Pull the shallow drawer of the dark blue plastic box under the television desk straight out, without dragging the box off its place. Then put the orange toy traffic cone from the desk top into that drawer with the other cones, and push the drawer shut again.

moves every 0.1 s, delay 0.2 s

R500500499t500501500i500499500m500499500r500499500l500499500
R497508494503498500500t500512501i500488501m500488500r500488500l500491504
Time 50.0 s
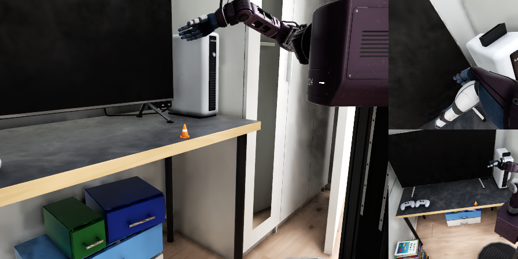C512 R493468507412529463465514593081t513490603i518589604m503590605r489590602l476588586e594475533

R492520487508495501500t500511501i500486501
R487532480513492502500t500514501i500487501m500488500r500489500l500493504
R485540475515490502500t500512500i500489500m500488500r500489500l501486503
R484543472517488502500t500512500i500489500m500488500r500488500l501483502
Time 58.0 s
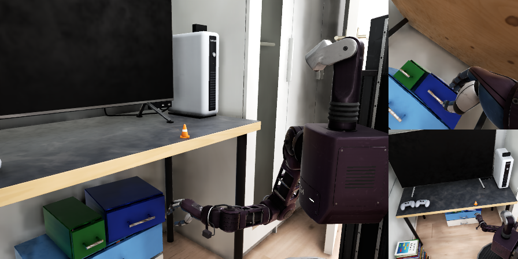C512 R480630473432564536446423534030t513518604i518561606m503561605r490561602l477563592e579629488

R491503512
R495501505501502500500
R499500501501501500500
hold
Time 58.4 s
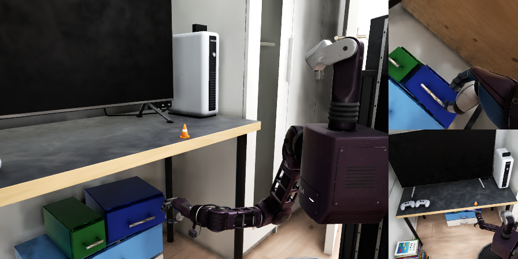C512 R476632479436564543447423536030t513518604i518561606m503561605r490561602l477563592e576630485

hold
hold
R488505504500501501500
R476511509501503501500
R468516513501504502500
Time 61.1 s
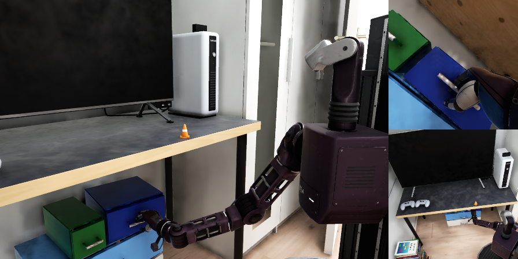C512 R448650493439560552454420539015t513524604i518551606m503552605r490551602l477553592e549624476

Rt500505500m500495500r500494500l500495500
R501503499t500505500i500499499m500495500r500495500l500495500
R503502496t500505500m500495500l500495500
R506502493t500505500m500496500l500497500
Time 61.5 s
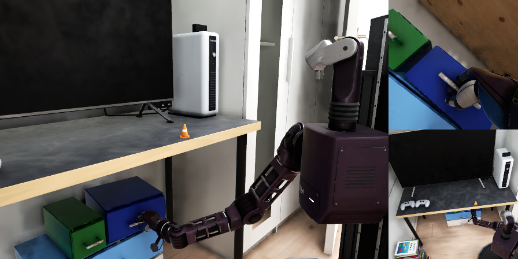C512 R448651493439560552454420539006t513529605i518550606m503546606r489544603l477548592e549624476

R510502487t500505500l501500500
R514502481t500502499i500497499r500497500l501498499
R519502475t501509496i499492497m500498498
R522502470t502521489i499485494m500494496e517509493
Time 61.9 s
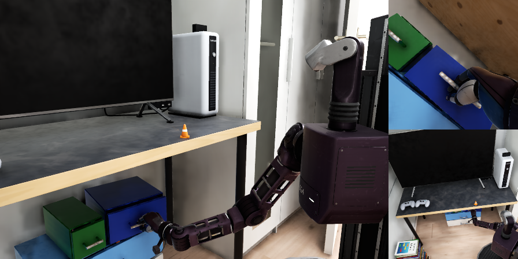C512 R451651489439560552454420539000t513534605i518551606m503542606r489542603l477547592e552626475

R524503467t504531481i499480491m501491494l501498499
R525503466t504525484i499483492m501492496
R525503466t503514492i499486495m501497499
R525502467t502504497i501491497m501501501l500500501
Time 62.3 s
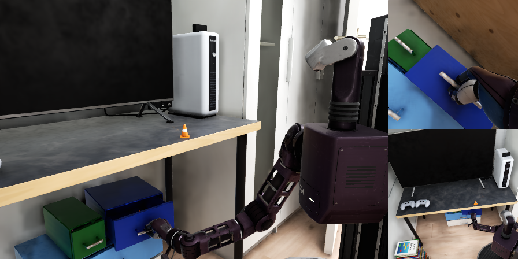C512 R460652477439560552454420539000t512546599i516549605m503537602r489540603l477545591e560630471

R522502470t500495501i501495499m500503501l500501500
R520501473t499491503i501498500m500503502
R515501479l500499500
R510500486m500503502l500501500
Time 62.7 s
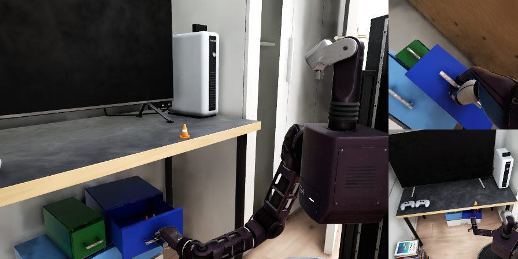C512 R469652465439560552454420539000t514542600i518549606m504538603r489540603l477546591e566632466

R505501493
Ri500497499l500499500
R501500499l500501500
Rl500501500
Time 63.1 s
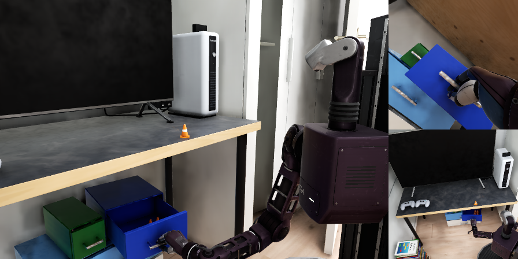C512 R472652462439560552454420539000t514539602i518549606m504539604r489540603l477546592e568633464

Ri499497499l500499500
R500500499l500500501
R500499499t498495501i499498499m500504501r500502500l500502500
R500498499t498488502i500504500m499511502r500507500l499507500
R500497499t498481502i500510500m500516502r499515500l499512500
R500496499t499482502i500511500m500516501r500516500l500510500
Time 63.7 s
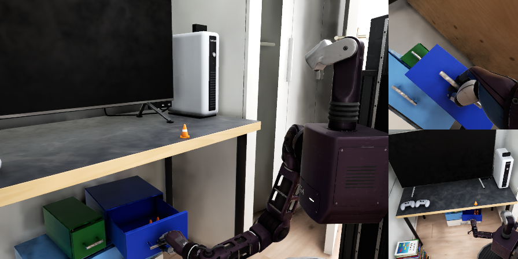C512 R472652462439560552454420539000t513535602i517550605m504543605r489542602l477549592e568633464

R500495500m500512500l500508500
R500494500r501509500l501506500
R500495500t501498500i500501500
R500495500t501500500m500503500
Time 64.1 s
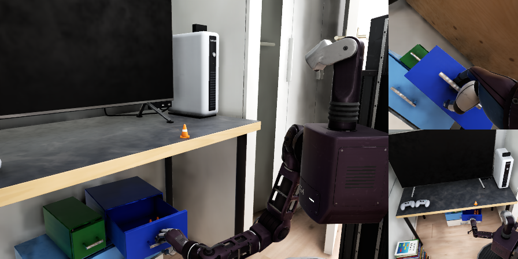C512 R472650462439560552454420539028t512518604i517561605m503558605r489558603l476560592e568633464

R504492497m500503500
R511486490
R518480481498497499500e520505488
R521474473496494499500m500499500e526505486
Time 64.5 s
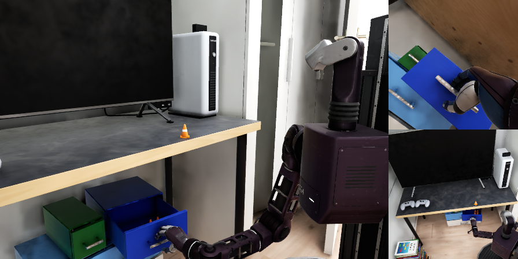C512 R474647460439560552454420539030t513518604i517561605m503561605r490561602l477563592e570633464

R520474469493490498500m500499500e525504491
R516477467490486498500e517502501
R514479467489484498500e512501507
R513480468488483497500e509500508
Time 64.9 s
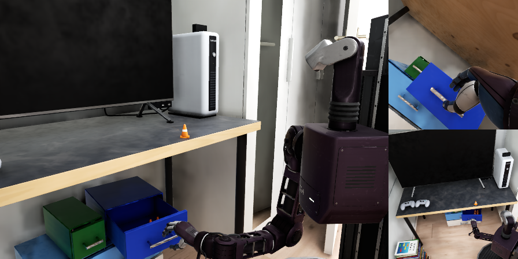C512 R482636447434567534446426540030t513518604i517561605m503561605r490561602l477563592e579635461

R513481468488483497500e507500505
R512481468488483497500e505500503
R512481468488484497500e503500502
R512481468489484497500
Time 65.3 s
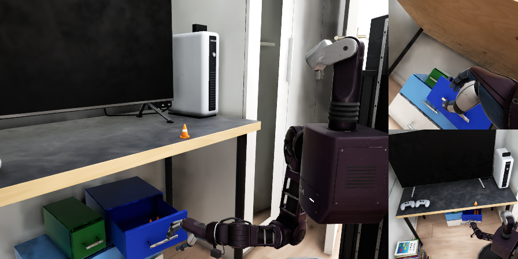C512 R487630435433573510435434538030t513518604i517561605m503561605r490561602l477563592e582635463

R511482469489484497500
R510483471490485498500
R509486476491488498500
R507488481492490498500
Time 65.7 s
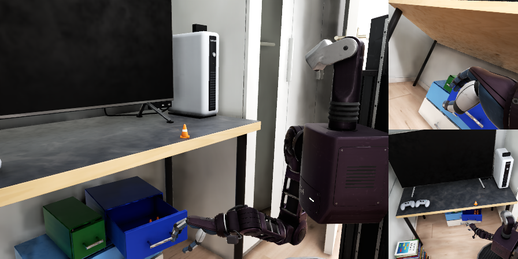C512 R492622422436576485425443532030t513518604i517561605m503561605r490561602l477563592e581635463

R504493487495493499500
R502497494
hold
hold
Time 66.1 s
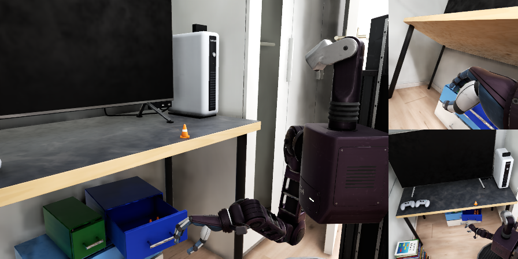C512 R494619416440575473421446528030t513518604i517561605m503561605r490561602l477563592e580635463

hold
R500499500
R500496499e497496502
R499492499e497492502
R499489500e499488502
R500486500e501485501
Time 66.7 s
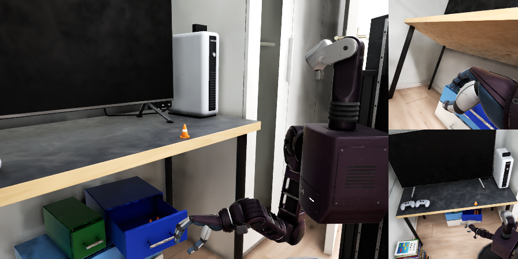C512 R495618416440575473421446528030t513518604i517561605m503561605r490561602l477563592e580634463

R501482500e501481500
R500478499e500479500
R500475500e498477499
R500472500e497477498
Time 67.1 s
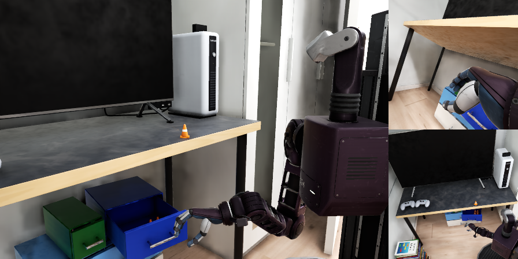C512 R495611416440575473421446528030t513518604i517561605m503561605r490561602l477563592e580627463

R500475500e499478499
R500476499e499478499
R500478499e500478500
R500477499e500477500
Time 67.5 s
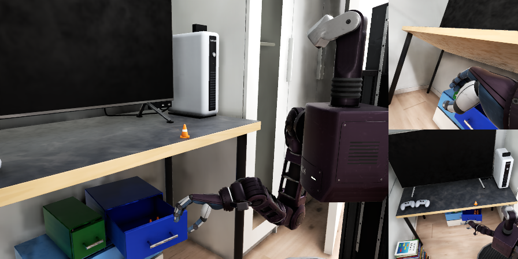C512 R494601416440575473421446528030t513518604i517561605m503561605r490561602l477563592e579618463

R500478499e500477500
R500478500e500478500
R500479500e500478500
R500479500e501478500
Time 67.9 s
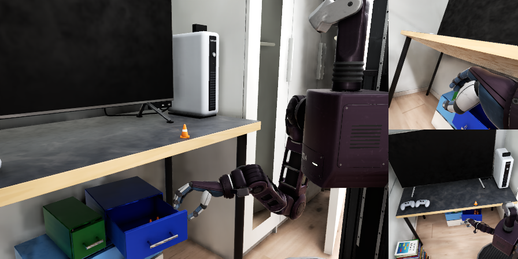C512 R495592416440575473421446528030t513518604i517561605m503561605r490561602l477563592e579609463

R500478499e500478500
R500478499e500478500
R500478499e500478500
R500479500e501478500
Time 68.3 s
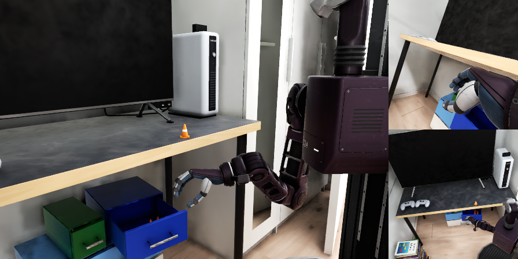C512 R495583416440575473421446528030t513518604i517561605m503561605r490561602l477563592e579600463

R500478500e500478500
R500478499e499478500
R500478499e499478500
R500478499e500478500
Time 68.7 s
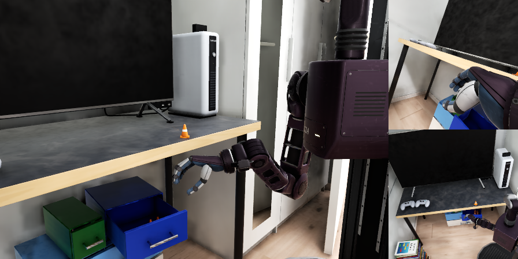C512 R495573416440575473421446528030t513518604i517561605m503561605r490561602l477563592e579591463

R500479500e501478500
R500480499e501478500
R500478499e500478500
R500478499e500478500
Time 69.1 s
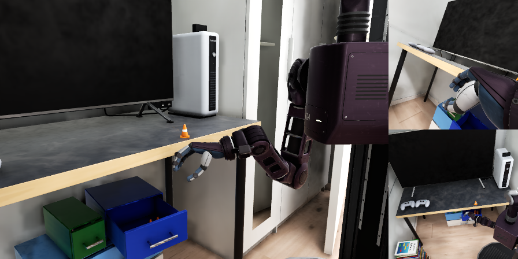C512 R495566416440575473421446528030t513518604i517561605m503561605r490561602l477563592e579582463

R500477500e499478500
R500479500e500478500
R500478499e500478500
R500478499e500478500
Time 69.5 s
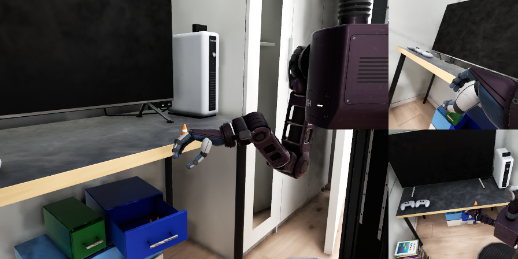C512 R495557416440575473421446528030t513518604i517561605m503561605r490561602l477563592e579573463

R500478499e500478500
R499479499e500478500
R499479499e500478500
R500478499e500478500
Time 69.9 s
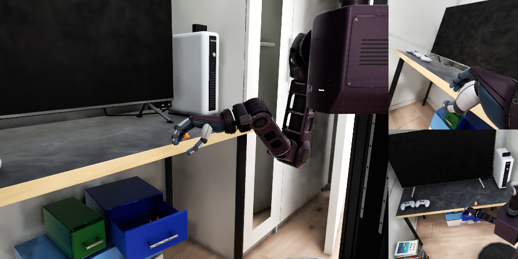C512 R494547416440575473421446528030t513518604i517561605m503561605r490561602l477563592e579565463

R500477500e500478500
R500478500e501478500
R500478499e501478500
R500480499e501478501
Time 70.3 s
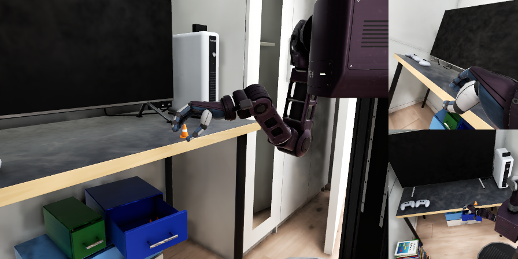C512 R494539416440575473421446528030t513518604i517561605m503561605r490561602l477563592e579556463

R500482499e502478502
R500485499e503479502
R500489499e502485501
R500493499e501492501
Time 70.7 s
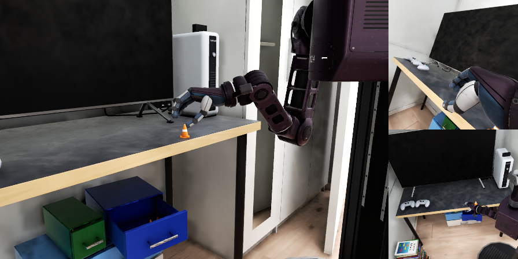C512 R494531416440575473421446528030t513518604i517561605m503561605r490561602l477563592e580547463

hold
hold
hold
R500501515498499496500
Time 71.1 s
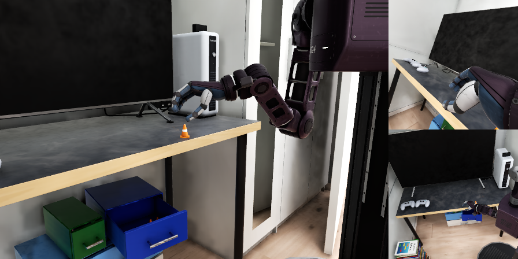C512 R494529416440575473421446528030t513518604i517561605m503561605r490561602l477563592e580545463

R501502531496498491500
R501504545494498487500
R501504551493498486500e496487551
R501505554492498485500e498482558
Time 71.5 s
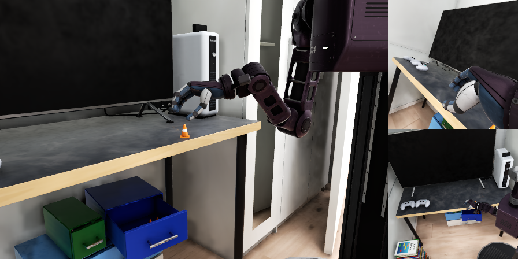C512 R495530424446578469416454529030t513518604i517561605m503561605r490561602l477563592e579543473

R501505555492497485500
R501505554493497485500
R501505552493497485500
R501504547493498486500
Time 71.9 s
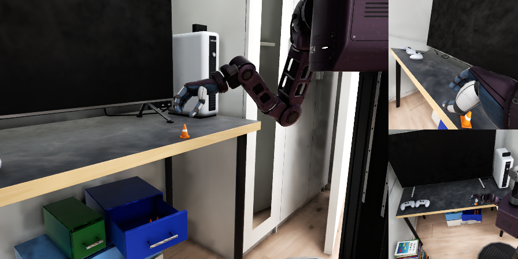C512 R495532446464584459408475529030t513518604i517561605m503561605r490561602l477563592e579535496

R501503541494498488500
R501503533495498491500
R501503525496499493500
R500502515
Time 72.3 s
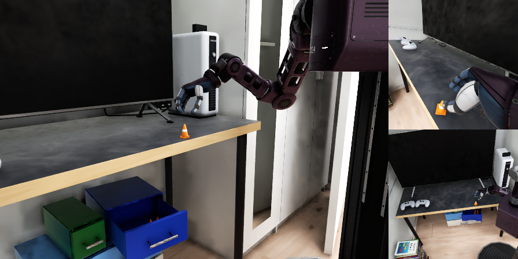C512 R496534464481585451404494528030t513518604i517561605m503561605r490561602l477563592e582523511

R500500506499500498500
R500500501
hold
hold
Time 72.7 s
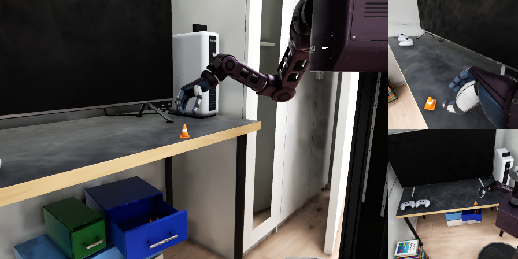C512 R496535470486584448404500527030t513518604i517561605m503561605r490561602l477563592e582521514

hold
hold
R500499498
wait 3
R499507488
R498514478
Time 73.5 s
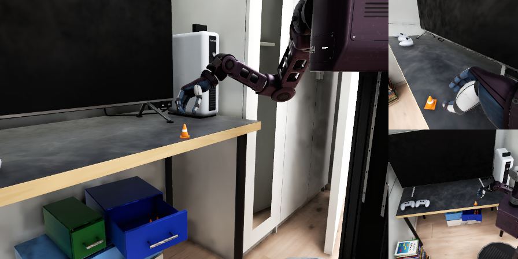C512 R496535469486585449404500527030t513518604i517561605m503561605r490561602l477563592e582521514

R497517474
R497518477
R498518483
R498516487
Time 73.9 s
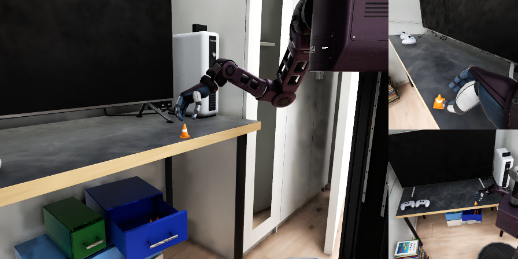C512 R495542460486585448404500527030t513518604i517561605m503561605r490561602l477563592e581527507

R498514491
R498511493
R499507496
R500503498
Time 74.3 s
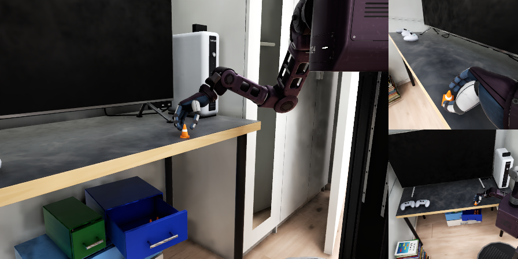C512 R494547457486585449404500527030t513518604i517561605m503561605r490561602l477563592e581530503

hold
R500500499
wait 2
Rt500505500i500495500m500495500r500494500l500497499
hold
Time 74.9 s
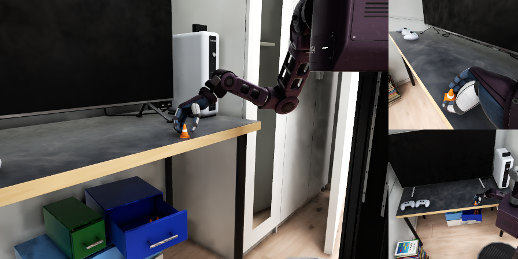C512 R494548457486585448404500527030t513518604i517561605m503561605r490561602l477563592e581530502

R500500500i500494500m500495500r500494500l500496500
Rt500504500i500494500m500494500r500494500l500495500
Rt500504500i500494500m500495500r500494500l500495500
Ri500494500m500494500r500494500l500495500
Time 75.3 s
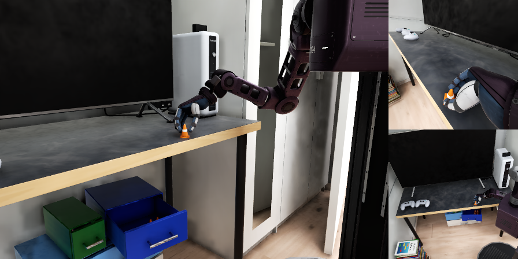C512 R494548457486584448404500527019t513523604i517554606m503555606r490554603l477558592e581530503

Rt500504500i500495500m500495500l500495500
Rt500504500l500495500
Rt500501499i500498499m500499499r500494500l500491500
Rt500506498i500497498m500499498l500493500
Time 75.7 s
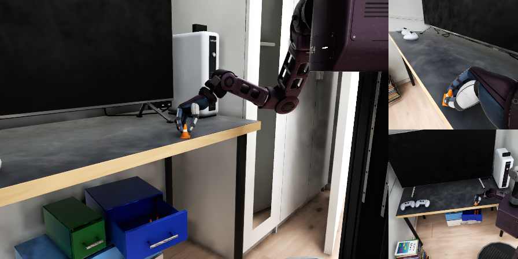C512 R494548457486585448404500527010t513526605i517549606m503549606r490548603l477552592e581530503

Rt500507498i500496499m500498499
hold
R500499500i500496499
Ri500495498m500497499l500499500
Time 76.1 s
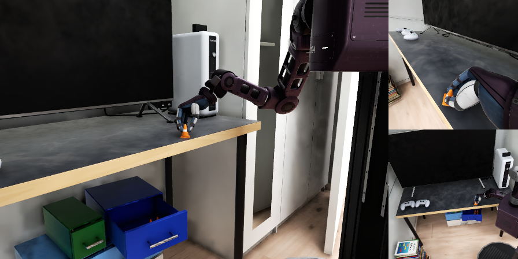C512 R494548457486585449404500527009t513527604i518548606m503549605r490543603l477545592e581530503

hold
Rt500505499i499497499
Rt500504499
hold
